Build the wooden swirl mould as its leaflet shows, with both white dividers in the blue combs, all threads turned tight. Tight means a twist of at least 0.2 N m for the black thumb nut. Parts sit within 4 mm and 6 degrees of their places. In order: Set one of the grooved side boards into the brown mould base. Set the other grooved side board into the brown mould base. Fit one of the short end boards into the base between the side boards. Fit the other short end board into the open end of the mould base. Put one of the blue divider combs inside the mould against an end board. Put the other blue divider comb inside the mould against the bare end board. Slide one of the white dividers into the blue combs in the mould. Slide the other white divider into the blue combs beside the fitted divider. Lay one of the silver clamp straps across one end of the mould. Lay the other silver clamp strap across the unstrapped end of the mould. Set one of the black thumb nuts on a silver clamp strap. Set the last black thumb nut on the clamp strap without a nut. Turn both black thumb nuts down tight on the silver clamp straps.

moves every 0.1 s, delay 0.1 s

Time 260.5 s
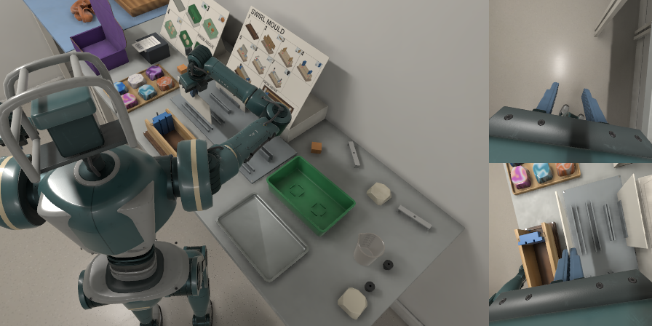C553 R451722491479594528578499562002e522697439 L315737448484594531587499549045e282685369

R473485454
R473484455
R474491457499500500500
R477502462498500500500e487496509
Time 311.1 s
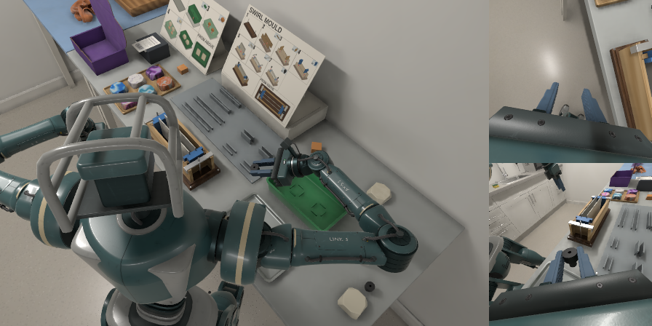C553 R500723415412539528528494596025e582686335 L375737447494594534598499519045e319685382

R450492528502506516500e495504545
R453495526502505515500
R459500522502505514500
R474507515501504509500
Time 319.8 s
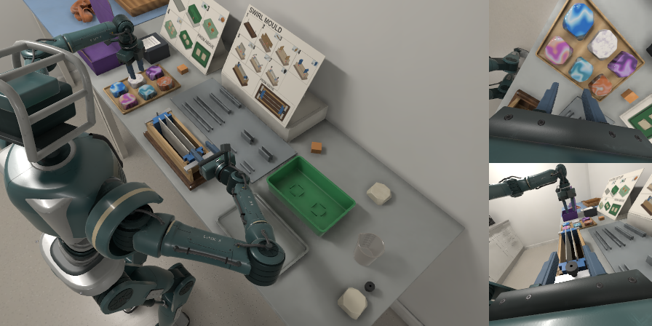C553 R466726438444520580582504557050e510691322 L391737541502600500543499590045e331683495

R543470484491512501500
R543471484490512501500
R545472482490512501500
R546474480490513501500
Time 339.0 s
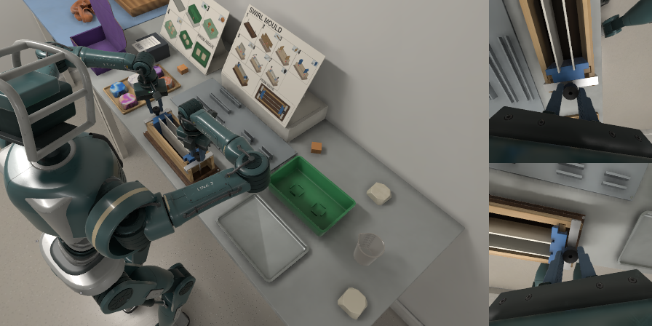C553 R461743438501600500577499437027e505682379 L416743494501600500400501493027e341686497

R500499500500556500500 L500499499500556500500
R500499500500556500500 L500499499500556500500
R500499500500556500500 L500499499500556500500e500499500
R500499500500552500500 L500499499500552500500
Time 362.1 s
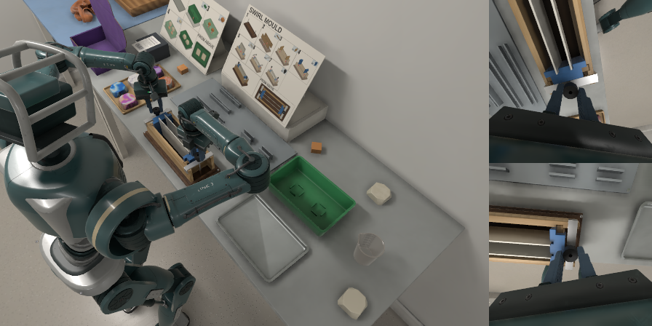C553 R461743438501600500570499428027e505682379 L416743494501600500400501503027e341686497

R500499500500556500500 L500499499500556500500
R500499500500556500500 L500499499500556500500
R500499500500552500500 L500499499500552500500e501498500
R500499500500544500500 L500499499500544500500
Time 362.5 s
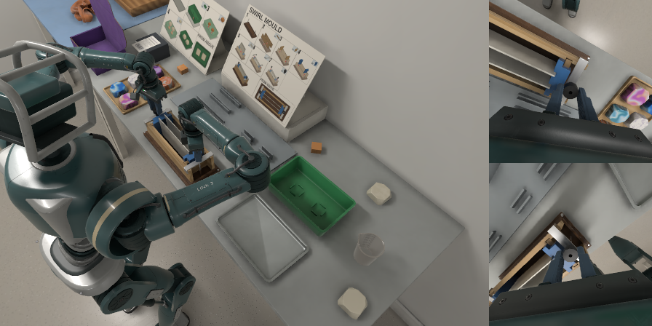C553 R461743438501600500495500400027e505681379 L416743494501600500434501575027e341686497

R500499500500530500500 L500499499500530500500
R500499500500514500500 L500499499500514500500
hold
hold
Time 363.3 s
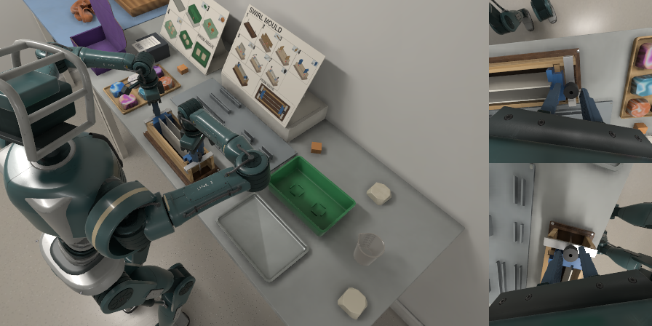C553 R461742438502600500460501408035e505681379 L416743494502600500465501594035e341686497

R500500500500497500500 L500500501500498500500
R500500500500485500500 L500500501500486500500
R500500500500471500500 L500500500500470500500
R500500499500457500500 L500500500500457500500
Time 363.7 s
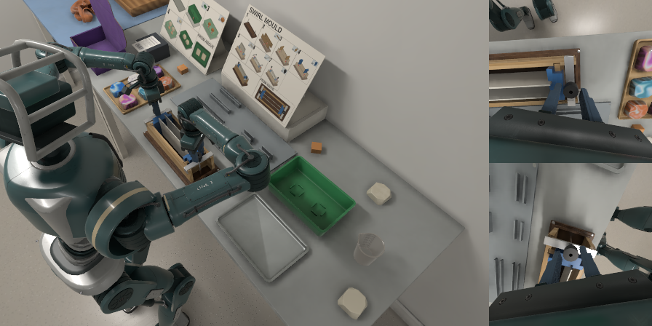C553 R461742439502600500474501403035e505681379 L416743494502600500452501588035e341686497

R500500499500448500500 L500500500500449500500e500498501
R500500500499445500500 L500500500499445500500
R500500500499445500500 L500500500499444500500
R499501500500445500500 L500501500500444500500
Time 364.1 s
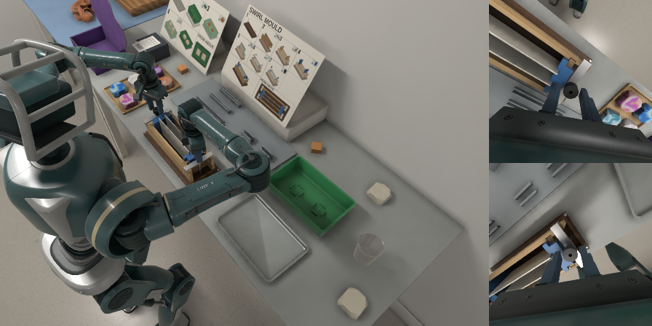C553 R461742438501600500548499412035e505682379 L416743494501600499405501531035e341686497

R500500500500444500500e500502500 L500500500500444500500e500497500
R500500500500444500500 L500499500500445500500
R500500500500444500500 L500499500500444500500
R500500500500444500500 L500500500500444500500
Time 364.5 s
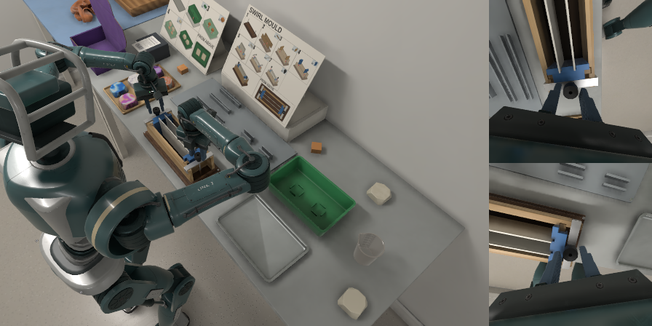C553 R461743438501600500597499475035e505683379 L416742494501600500413501451035e341686497

R500500500500444500500 L500500500500444500500
R500500500500444500500 L500500500500444500500
R500500500500444500500e500501499 L500500500500445500500e500497500
R500500500500445500500 L500500500500445500500
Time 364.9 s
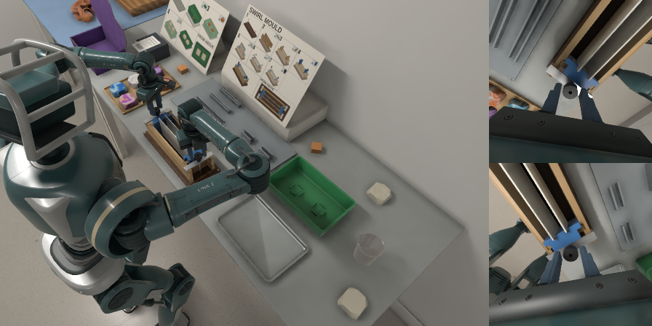C553 R461742438501600500583499555035e505683379 L416743494501600500478500402035e341686497

R500499500500445500500 L500500500500444500500
R500499500500444500500 L500500500500444500500
R500501500499444500500e499498502 L499500500500444500500
R500500500499444500500 L500500500500444500500
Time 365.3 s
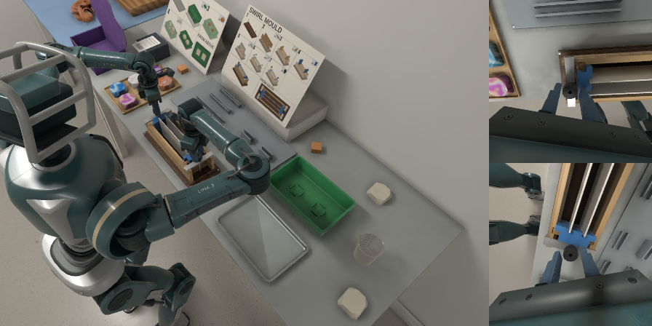C553 R461742438501600500516500599035e505684379 L416743494501600500556499417035e341686497

R500500500500444500500 L500500500500444500500
R500501500500444500500 L500501500500444500500
R500500500500444500500 L500500500500444500500e500498499
R500500500500445500500 L500500500500445500500
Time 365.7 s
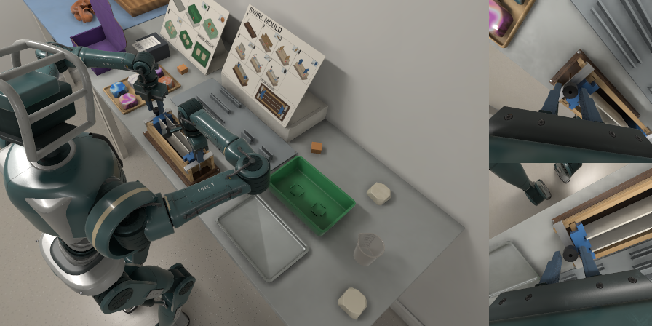C553 R461743438501600500438501579035e505684379 L416743494501600500599499486035e341686497

R500500500500445500500 L500499500500444500500
R500500500500444500500 L500500500500444500500
R500500500500445500500 L500500500500446500500
R500500500500452500500e500501499 L500500500500453500500e500497500
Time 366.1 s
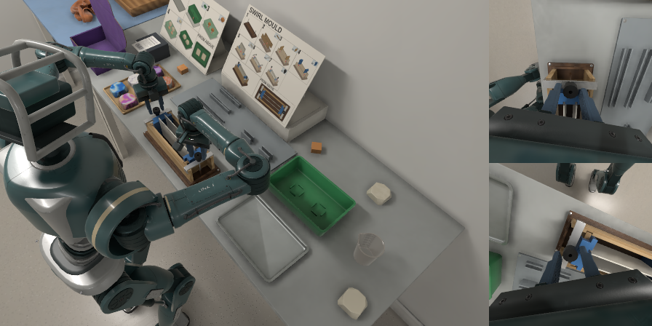C553 R461742438501600500400501508035e505685379 L416743494501600500578499563035e341686497

R500500500500462500500 L500500500500462500500
R500499500500478500500 L500500500500478500500
hold
L500500500500499500500
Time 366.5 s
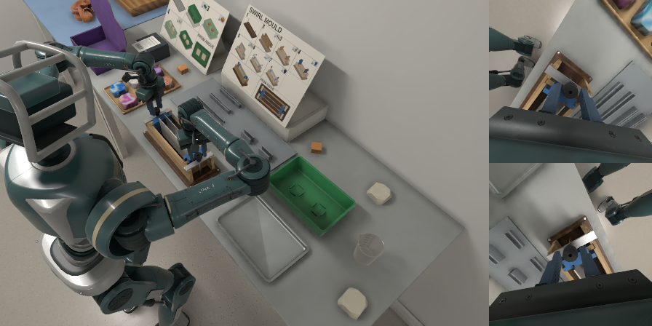C553 R461742438501600500407501463035e505685379 L416743494501600500542500591035e341685497

R500501500500501500465 L500500500500500500465
hold
R500500500500500500500
hold
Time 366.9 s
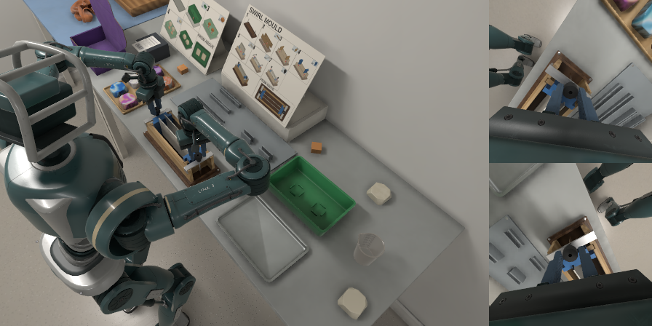C553 R461743438501600500407501464027e505685379 L416743494501600500542500591027e341685497

R500500500500502500500 L500500499500503500500
R500500500500515500500 L500500499500515500500
R500500500500529500500 L500500500500529500500
R500500500500542500500e500497500 L500500500500543500500
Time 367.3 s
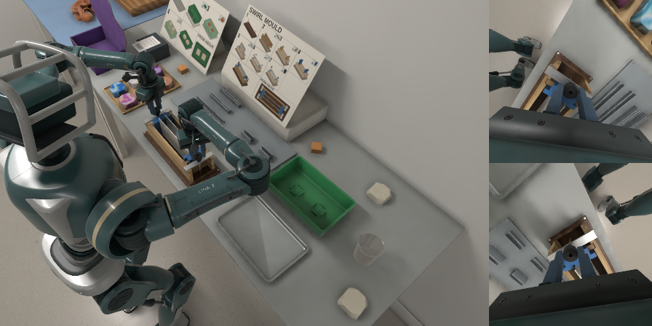C553 R461743438501600500403501478027e505685379 L416743494501600500555499584027e341685497

R500500500500551500500 L500500500500551500500
R500500500500555500500 L500500499500554500500
R500499500500556500500 L500500499500556500500
R500499500500556500500 L500500499500557500500
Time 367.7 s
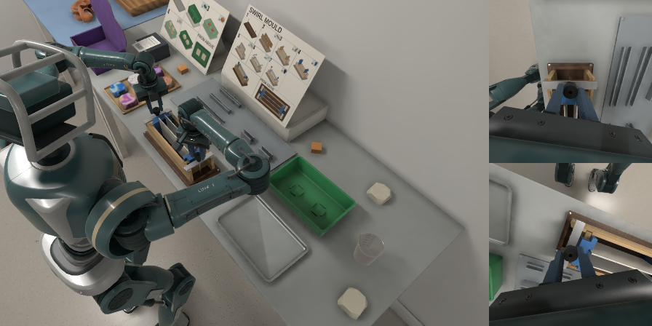C553 R461743438501600500413501550027e505684379 L416743494501600500597499524027e341686497

R500499500500556500500e500496500 L500500499500556500500e501499499
R500499500500556500500 L500500500500556500500
R500499500500556500500 L500500500500556500500
R500499500500556500500 L500500500500556500500
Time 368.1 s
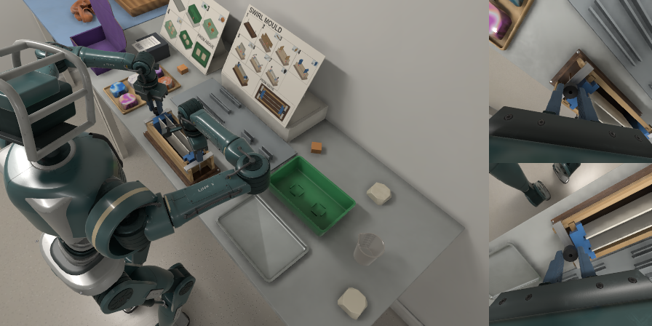C553 R461743438501600500478500598027e505684379 L416743494501600500583499444027e341686497

R500499500500556500500 L500500499500556500500
R500499500500557500500e500501500 L500500499500556500500e501497500
R500499500500556500500e499496501 L500500499500556500500
R500499500500556500500 L500500500501556500500
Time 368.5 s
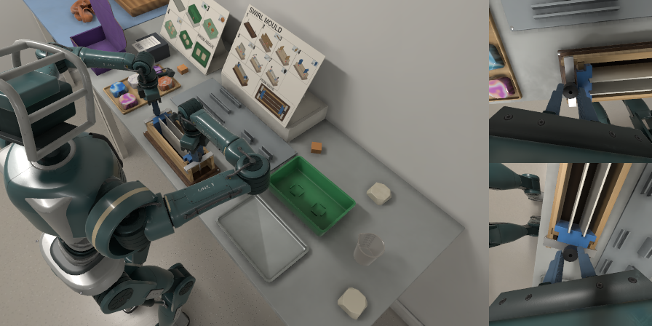C553 R461743438501600500558500582027e505683379 L416743494501600499516499401027e341686497

R500499500500556500500 L500500500501556500500
R500499500500556500500 L500500500500556500500e501498500
R500499500500556500500 L500499499500556500500
R500499500500556500500 L500499499500556500500
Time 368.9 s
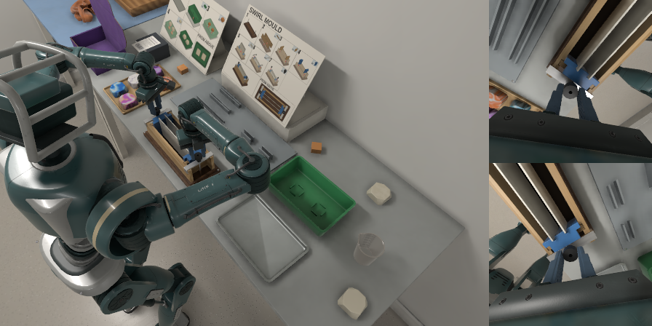C553 R461743438501600500599499514027e505683379 L416743494501600500438500421027e341686497

R500499500500557500500 L500499499500557500500
R500499500500557500500 L500500500500557500500
R500500500500556500500e499496501 L500500500500556500500e500499501
R500500500500556500500 L500500501500556500500
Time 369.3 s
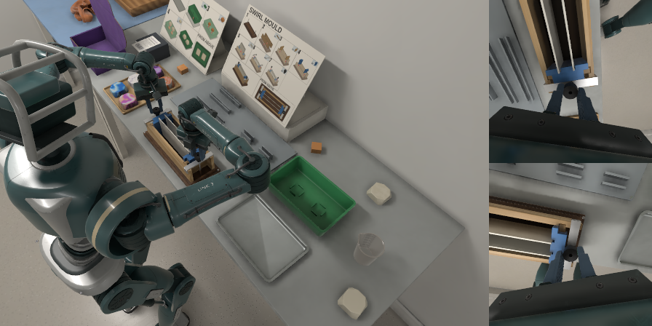C553 R461743438501600500577499436026e505682379 L416743494501600499400501492025e341686497

R499500500500557500500 L500500501500557500500
R499500500500557500500 L501500500500557500500
R500500500500556500500 L500500500500556500500e500499501
R500500500500549500500 L500500500500549500500
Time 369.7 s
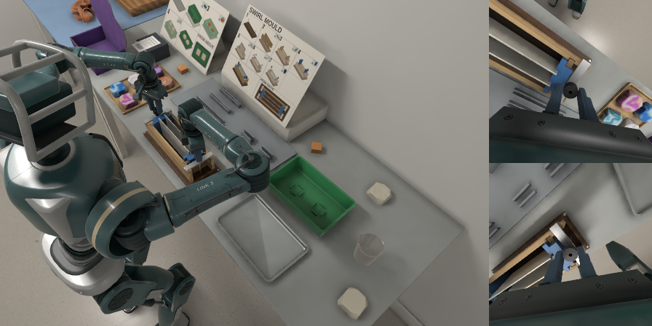C553 R461742438501600500506500400028e505682379 L416743494501600499426501568028e341686497

R500500500500538500500 L500500500500539500500
R500500500500522500500 L500500499500522500500
hold
L500500500500502500500
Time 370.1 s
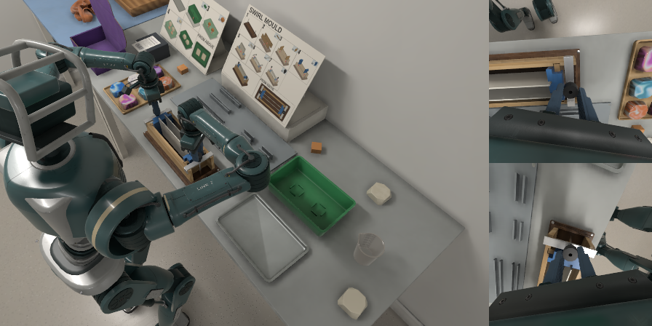C553 R461742438501600500461500408026e505681379 L416743494501600500464501593026e341686497

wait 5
R501501500
hold
hold
R501501500500501500519 L501500500500501500519
hold
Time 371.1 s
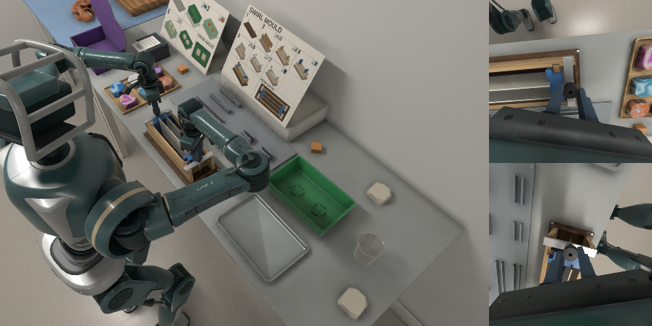C553 R461743438501600500461500408029e505682379 L416743494501600500464501593026e341686497

hold
hold
hold
hold
R500497500 L500497500
